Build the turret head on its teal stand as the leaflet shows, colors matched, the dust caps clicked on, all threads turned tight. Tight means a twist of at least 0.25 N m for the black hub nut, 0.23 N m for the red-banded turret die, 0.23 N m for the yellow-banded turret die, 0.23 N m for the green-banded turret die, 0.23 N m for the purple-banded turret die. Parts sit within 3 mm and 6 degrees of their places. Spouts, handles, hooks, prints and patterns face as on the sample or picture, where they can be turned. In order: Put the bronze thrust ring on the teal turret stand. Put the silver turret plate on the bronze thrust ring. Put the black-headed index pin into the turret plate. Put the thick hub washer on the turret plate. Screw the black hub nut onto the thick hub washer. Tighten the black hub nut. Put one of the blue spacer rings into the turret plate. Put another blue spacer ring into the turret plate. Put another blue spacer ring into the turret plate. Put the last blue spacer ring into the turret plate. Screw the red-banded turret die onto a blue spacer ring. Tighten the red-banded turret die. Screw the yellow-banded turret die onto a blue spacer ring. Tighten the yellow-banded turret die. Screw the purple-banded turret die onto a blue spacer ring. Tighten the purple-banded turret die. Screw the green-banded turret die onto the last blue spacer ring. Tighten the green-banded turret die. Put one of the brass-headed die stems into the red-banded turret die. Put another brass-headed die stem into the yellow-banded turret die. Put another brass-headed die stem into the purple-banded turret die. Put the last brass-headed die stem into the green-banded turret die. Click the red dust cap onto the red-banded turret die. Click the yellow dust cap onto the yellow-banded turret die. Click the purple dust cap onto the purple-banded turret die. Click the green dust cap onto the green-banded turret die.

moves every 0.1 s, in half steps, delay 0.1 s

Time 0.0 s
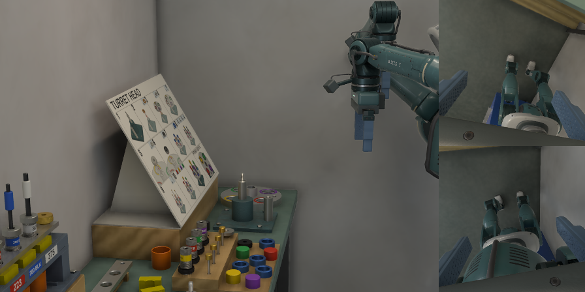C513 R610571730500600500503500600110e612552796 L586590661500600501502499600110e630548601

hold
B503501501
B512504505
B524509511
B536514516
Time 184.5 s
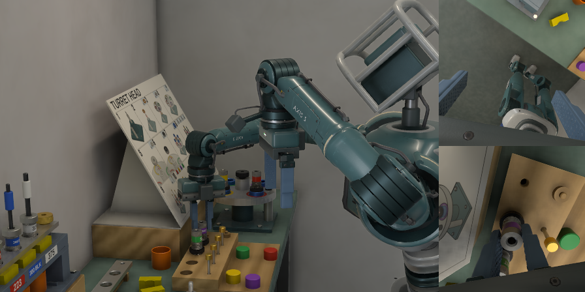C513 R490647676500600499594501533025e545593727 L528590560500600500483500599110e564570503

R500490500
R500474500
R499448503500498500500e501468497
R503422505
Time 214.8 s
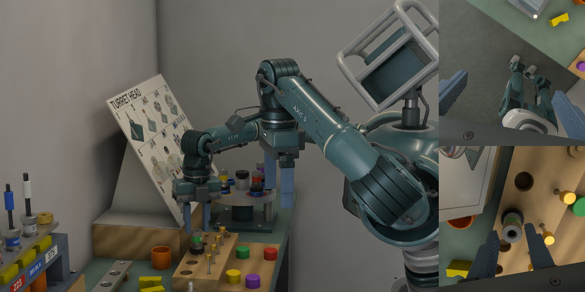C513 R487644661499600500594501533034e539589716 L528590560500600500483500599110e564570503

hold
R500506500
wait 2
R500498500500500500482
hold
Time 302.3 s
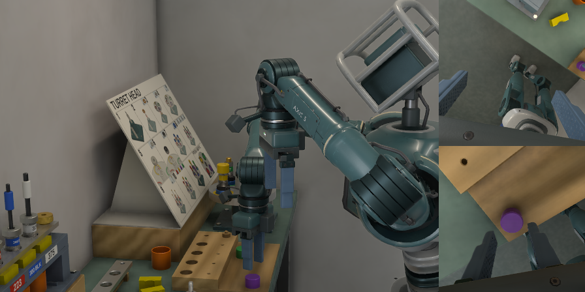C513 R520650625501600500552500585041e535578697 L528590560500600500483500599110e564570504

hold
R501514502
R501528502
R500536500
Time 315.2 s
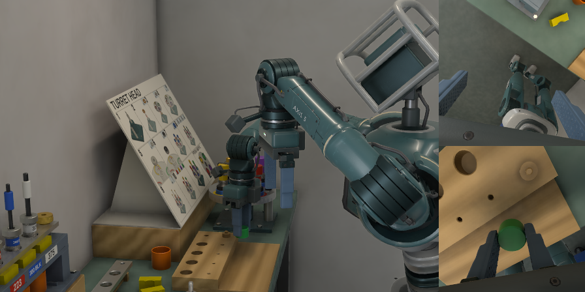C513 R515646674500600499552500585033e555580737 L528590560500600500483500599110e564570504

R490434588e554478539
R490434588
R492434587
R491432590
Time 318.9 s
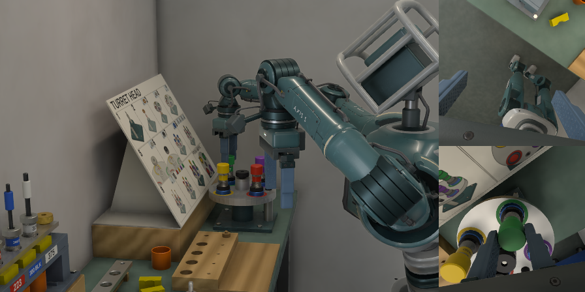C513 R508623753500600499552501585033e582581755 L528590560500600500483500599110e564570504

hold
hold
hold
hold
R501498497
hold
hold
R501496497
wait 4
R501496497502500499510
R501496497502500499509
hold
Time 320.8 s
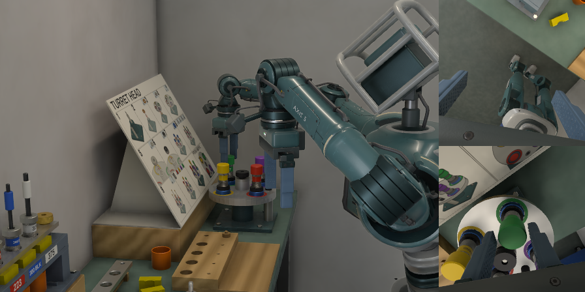C513 R508622753501600500552500585042e581580755 L528590560500600500483500599110e564570504

R522438511
R542438522500500500538
R567454534500502500500
R580470540
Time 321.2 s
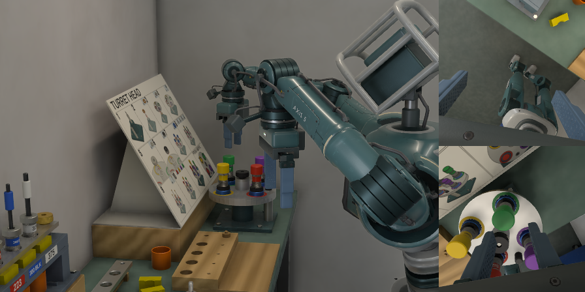C513 R513611755500600500552500585047e584577755 L528590560500600500483500599110e564570504

R581480542499502498500
R565486535499502498500
R548492524
R528494514
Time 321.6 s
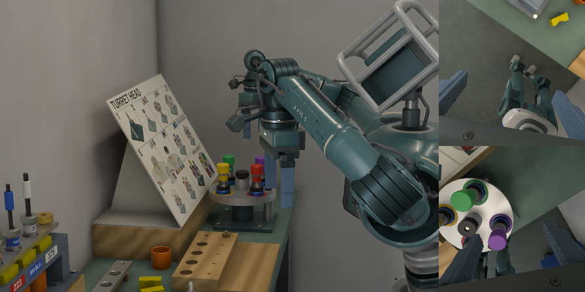C513 R529606763500600499553500585080e597580759 L529589560500600500483500599110e564570504

hold
hold
hold
hold
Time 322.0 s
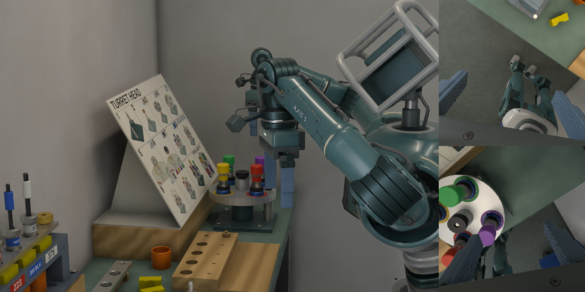C513 R532605765501600499553500585080e599582760 L528590560500600500483500599110e564570504

hold
hold
hold
hold
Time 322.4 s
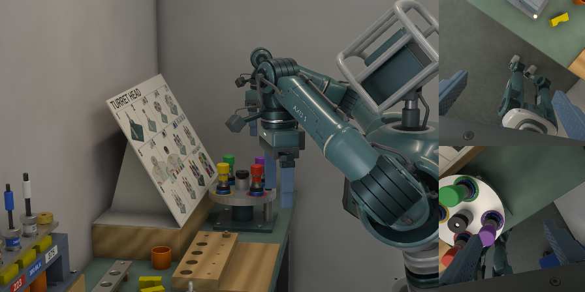C513 R532605765501600499553500585080e599582760 L528590560500600500483500599110e564570504

hold
hold
hold
hold
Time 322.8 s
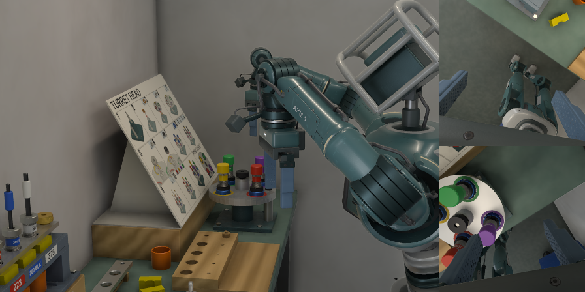C513 R532605765501600499553500585080e599581760 L528590560500600500483500599110e564570504

done
